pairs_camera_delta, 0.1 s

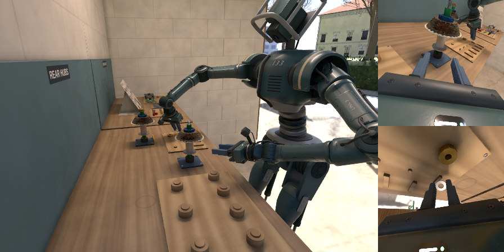R -70 17 1337, 26 69 67, -87 -14 48, 23. L 120 93 891, -79 -1 62, 60 -25 76, 48. Base. Camera 453, -2 -95 -30

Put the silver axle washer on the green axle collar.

R: position x=+1 y=-33 z=-21 rotation rx=-0.5 ry=+0.0 rz=+0.1 grip=-22 | L: position x=+0 y=+0 z=+0 | base forward=+0 left=+0 turn_left=+0.0
